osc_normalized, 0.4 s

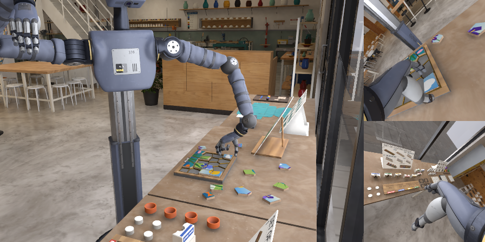R 479 -339 639, 0 0 -100, 100 0 0, 96, tips 15 -12 123, 21 106 124, 4 106 125, -13 107 122, -28 104 102. L 192 495 44, 0 0 -100, 63 77 0, 68, tips 15 -6 124, 24 -88 126, 7 -88 126, -10 -40 66, -21 -39 59. Camera 1532 -256 696, -90 33 -29, 35 94 -1

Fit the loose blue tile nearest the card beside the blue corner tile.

[0.000, 0.000, 0.000, 0.000, 0.000, 0.000, -1.00, 0.000, 0.000, 0.000, 0.000, 0.000, 0.000, 0.000, 0.000, 0.000, 0.000, 0.000, 0.000, 0.000, 0.000, 0.000, 0.258, 0.051, 0.293, 0.004, 0.000, 0.522, -0.61, 0.000, 0.000, 0.000, 0.000, 0.000, 0.000, 0.000, 0.000, 0.000, 0.000, 0.000, 0.000, 0.000, 0.000, 0.000]
